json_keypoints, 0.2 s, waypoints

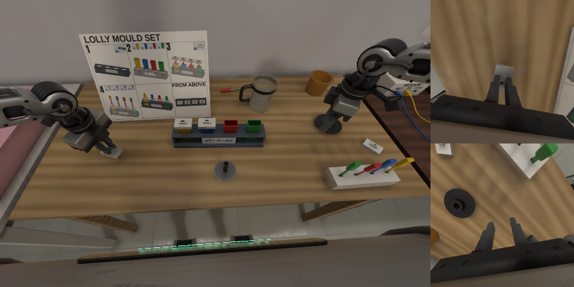R 425 -370 125, 0 0 -100, -83 55 0, 34. L 412 321 68, 2 -1 -100, 94 -35 2, 13. Base. Head -4 57. Camera 110 -4 527, 54 -3 -84, -6 -100 0
{"right": {"points": [424.8, -369.4, 245.1, 447.5, -384.5, 125.1, 402.7, -354.6, 125.0]}, "left": {"points": [409.8, 322.3, 188.4, 427.4, 314.8, 68.8, 396.6, 326.5, 68.1]}, "base": [0.0, 0.0, 0.000], "head": [-0.064, 0.994]}

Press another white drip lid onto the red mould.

{"right": {"points": [418.4, -423.1, 239.1, 440.0, -439.7, 119.1, 397.3, -406.8, 119.0]}, "left": {"points": [400.5, 275.0, 208.3, 413.2, 268.1, 88.8, 394.3, 274.5, 88.1]}, "base": [0.1, 0.0, 0.000]}
